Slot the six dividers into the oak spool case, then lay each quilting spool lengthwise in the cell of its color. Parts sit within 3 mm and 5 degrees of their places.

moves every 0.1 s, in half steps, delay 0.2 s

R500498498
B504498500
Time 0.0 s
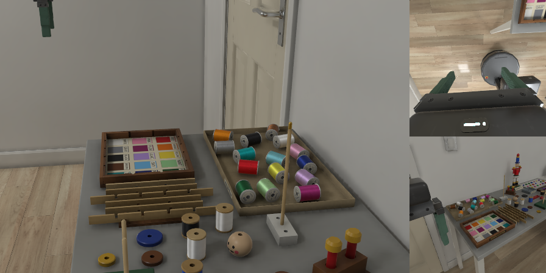C523 R398560570500600500521500402110e343469503

B515494500
B529489500
B542485500
B550481500
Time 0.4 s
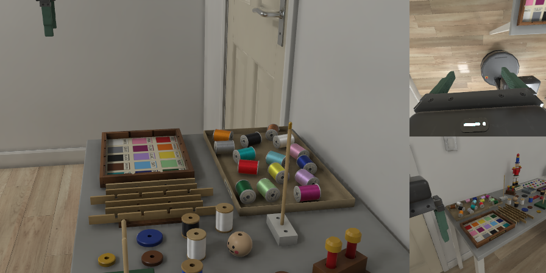C523 R404560569500600500521500402110e349469502

B554480500
R500500498 B554480500
B549482500
B539485500
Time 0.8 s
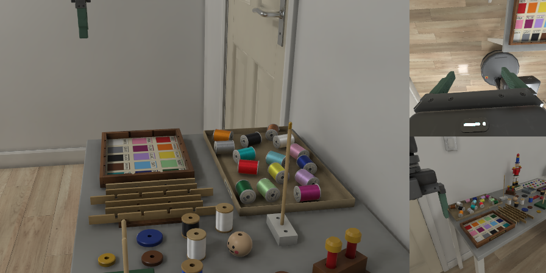C523 R428560565500600500521500402110e373469498

B526490500
B512495500
hold
hold
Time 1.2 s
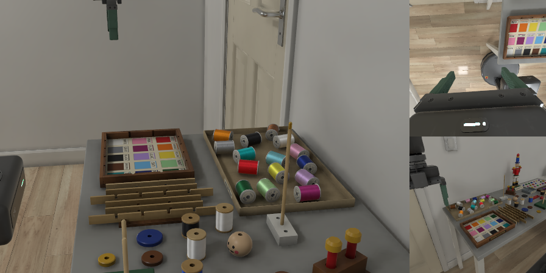C523 R442560563500600500521500402110e386469496

hold
hold
hold
hold
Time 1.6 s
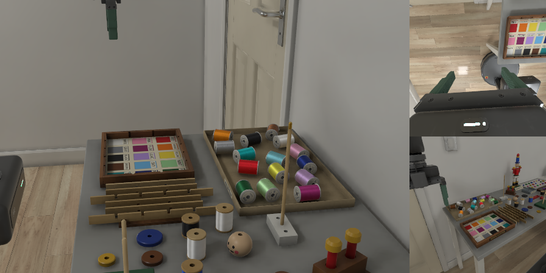C523 R441560563500600500521500402110e386469496

R507506474500500500460
R515516448500500500460
R524524421500502500460
R529528407
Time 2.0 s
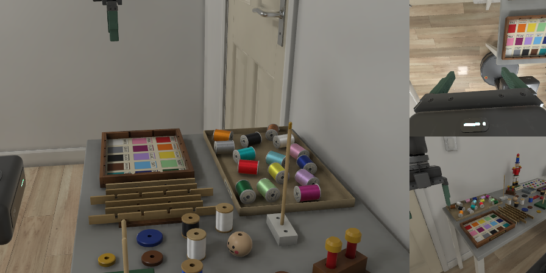C523 R443562558500600500521500402110e386469494

R531530397500500500460
R531530397500500500460
R531530397500502498462
R531528397
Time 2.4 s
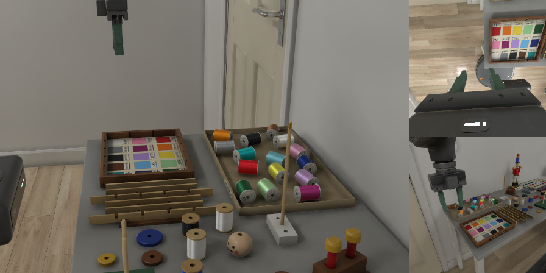C523 R449569537499600500520500402031e385468487

R531528397
R533528399498502500500
R533530399
R533530397
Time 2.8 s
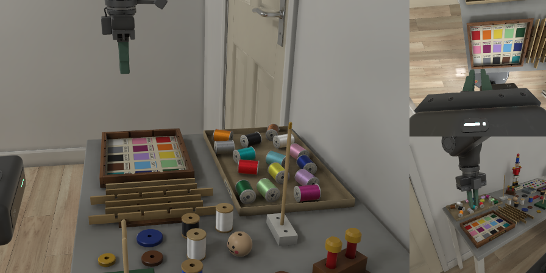C523 R456575516500600501519501402013e385467482

R531530397
R533530399
R533532399498502500500
R533534399
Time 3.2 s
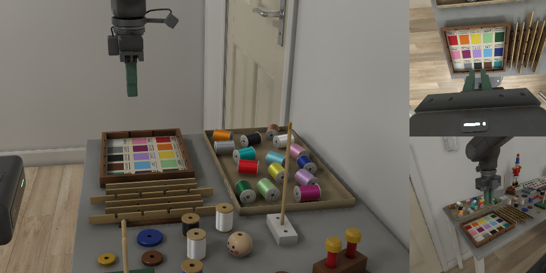C523 R463582494500600501519501402013e390468481

R533536399
R531538401
R531546403498502498500
R529554409
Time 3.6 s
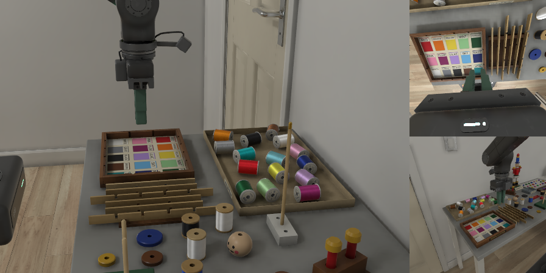C523 R470589472499600500518501402013e401470478

R526566421
R522572437
R513564460
R507550482
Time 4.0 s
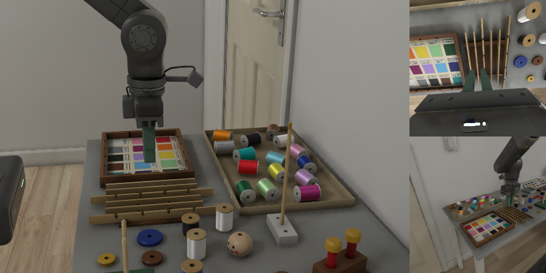C523 R475603455500600500517500401013e416475473

R502530496500500500500
R500516500
R498506500
R498504502
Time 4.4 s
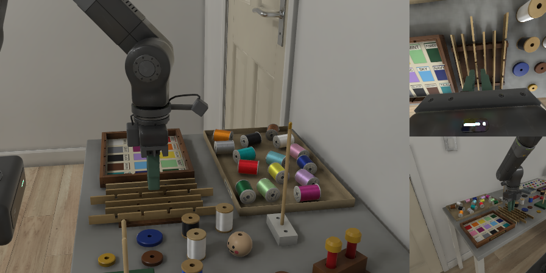C523 R476611453500600500517500401013e423479471

hold
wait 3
R498498500
R496496500
hold
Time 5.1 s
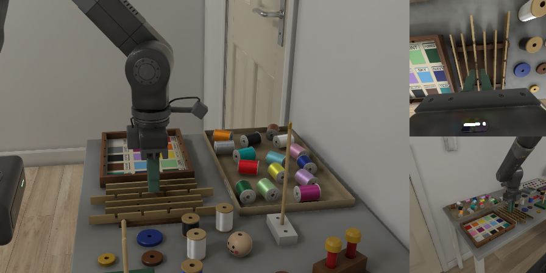C523 R476611453500600500517500401013e424479471

hold
hold
R496512502
R494524504
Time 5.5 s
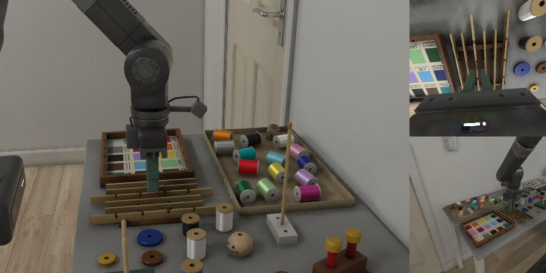C523 R476611453500600500517500401013e423479471

R496526502
R498520500
R498510500
hold
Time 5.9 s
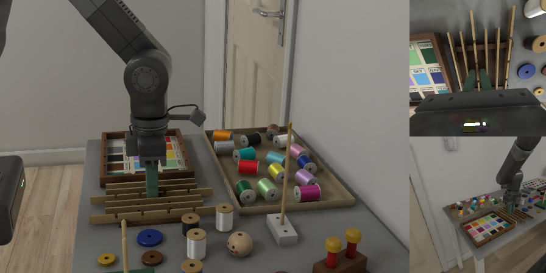C523 R475616453500600500517500401013e427481471

hold
R498498500500500500487
hold
hold
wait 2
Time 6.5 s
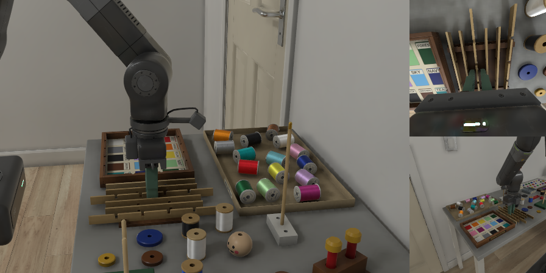C523 R475616453500600500517500401004e427481471

hold
hold
hold
R498486502
R498474502
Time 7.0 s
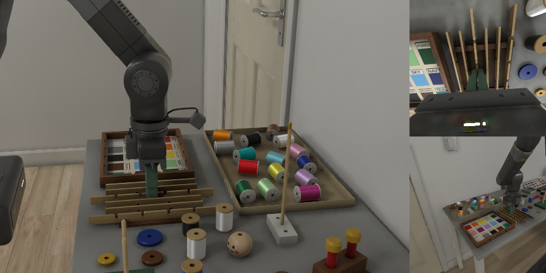C523 R475616453500600500517500401003e427481471

R498460500
R498454502500498500500
R498456516500486500500
R497466534500470500500
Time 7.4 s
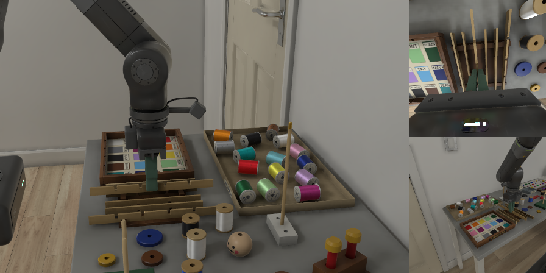C523 R475609453500600500518500402003e421477472

R499474550500454500500
R498482562500444500500
R496488566500440500500
R494492566500438500500
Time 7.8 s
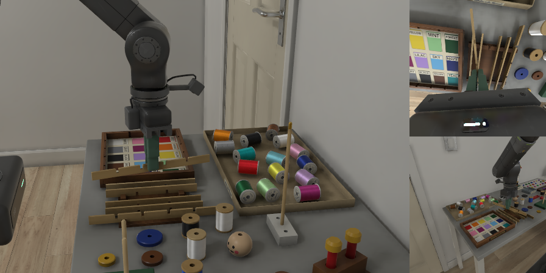C523 R475603463500600500547500412003e416475476

R496494566500438500500
R496496566502440500500
R496500566502440500500
R496502566500440500500
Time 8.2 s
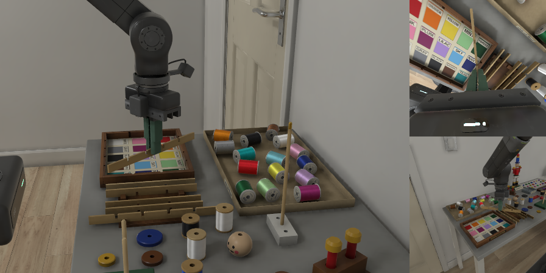C523 R474602477500600500581500442003e413474482

R496504566500440500500
R496506564502440500500
R496510562502442500500
R496514558500446500500
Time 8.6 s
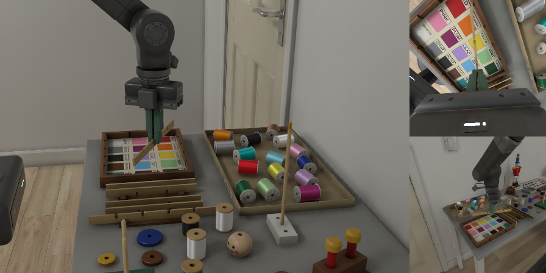C523 R474603491500600500599500484003e413475488

R497518544500458500500
R499520528502474500500
R500520512502488500500
R498516502
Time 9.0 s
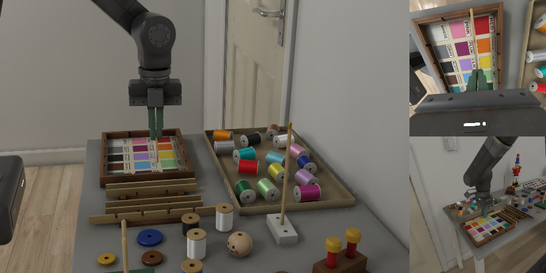C523 R474607501500600500599500515003e416477493

R498510500
R498508500500500498500
hold
R498502498
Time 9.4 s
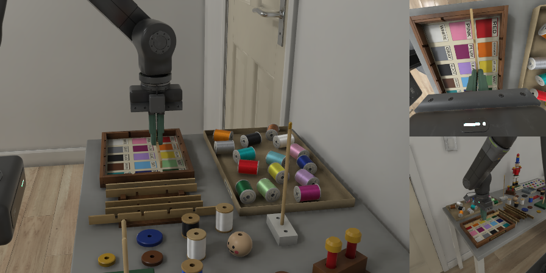C523 R473610502500600500599500517003e418478494

hold
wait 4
R500504498
R500508496
R500508498
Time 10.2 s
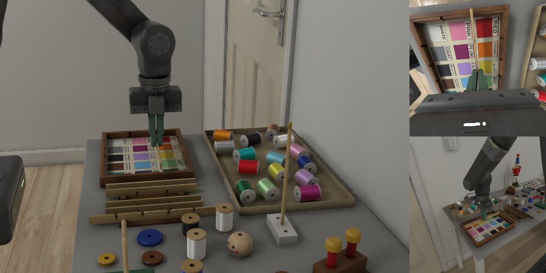C523 R474611501500600500599500517003e418478494

R500504500
hold
R498502502
R496502500
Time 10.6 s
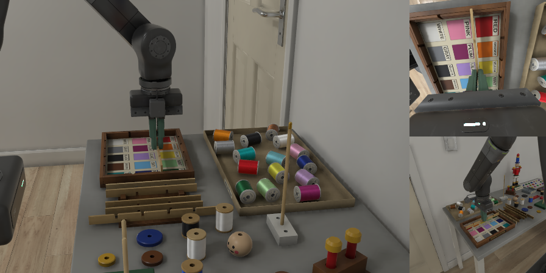C523 R474612501500600500599500517003e419479495

hold
R498502498
R498504498
R500508498
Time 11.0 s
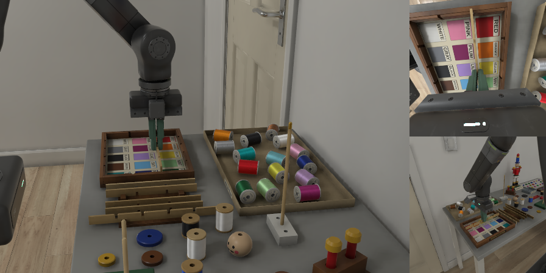C523 R473612501500600500599500517003e420479495

R500510500
R500510500
R498508500500500500511
R498506498
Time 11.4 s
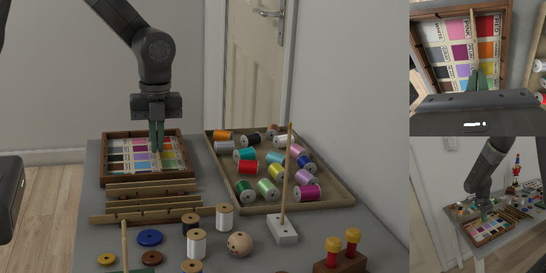C523 R474614501500600500599500517003e421480495

hold
hold
hold
hold
